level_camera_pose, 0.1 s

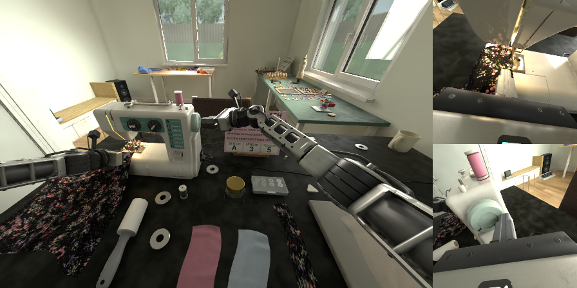R -47 249 531, -87 26 42, 44 0 90, 0. L -388 384 490, 9 50 86, 99 5 -13, 0. Base. Head 6 34. Camera 478, 0 57 82, 100 0 0
R488562383413526542544500590000 L403596372509550586599505487000 B500500500 E500500

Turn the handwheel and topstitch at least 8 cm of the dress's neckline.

R487558378413526542543500590000
